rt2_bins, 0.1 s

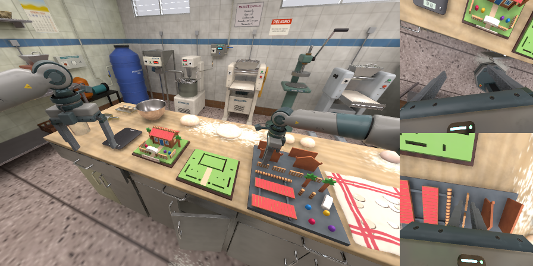R 602 -394 71, 0 0 -100, 89 -45 0, 23. L 575 365 253, 0 0 -100, 0 -100 0, 128. Base. Camera 144 -8 593, 81 -7 -58, -9 -100 0

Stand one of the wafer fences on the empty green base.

0 128 129 125 128 128 128 208 128 128 128 128 128 128 0 128 128 128
